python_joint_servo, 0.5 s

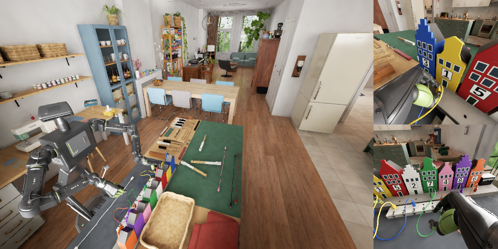R joints 68 48 -91 117 19 -60 127, 519 -102 116, 28 55 -79, 90 -44 1, 10, tips 15 29 124, 15 64 125, 7 44 74, -10 40 66, -21 39 59. L joints 76 27 -105 79 22 -62 150, 663 155 60, 52 -33 -79, -58 -82 -4, 0, tips 17 -38 123, 18 -60 125, 7 -45 63, -10 -43 56, -22 -42 51. Torso joints 437. Base. Camera 1186 -653 1077, -27 82 -51, 95 31 -2
right.servo_j([1.191, 0.830, -1.586, 2.036, 0.336, -1.045, 2.221])
right.gripper.move(0.010)
right.move_thumb(0.015, 0.029, 0.124)
right.move_index(0.015, 0.064, 0.125)
right.move_middle(0.007, 0.044, 0.074)
right.move_ring(-0.010, 0.040, 0.066)
right.move_little(-0.021, 0.039, 0.059)
left.servo_j([1.321, 0.479, -1.829, 1.372, 0.386, -1.078, 2.611])
left.gripper.move(0.000)
left.move_thumb(0.017, -0.038, 0.123)
left.move_index(0.018, -0.060, 0.125)
left.move_middle(0.007, -0.045, 0.063)
left.move_ring(-0.010, -0.043, 0.056)
left.move_little(-0.022, -0.042, 0.051)
torso.move(0.437)
base.move(0.000, 0.000, 0.000)

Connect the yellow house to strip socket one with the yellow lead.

right.servo_j([1.191, 0.829, -1.586, 2.035, 0.337, -1.044, 2.220])
right.move_ring(-0.010, 0.041, 0.066)
right.move_little(-0.021, 0.039, 0.060)
left.servo_j([1.322, 0.478, -1.826, 1.367, 0.401, -1.078, 2.596])
left.move_thumb(0.018, -0.064, 0.111)
left.move_index(0.021, -0.033, 0.112)
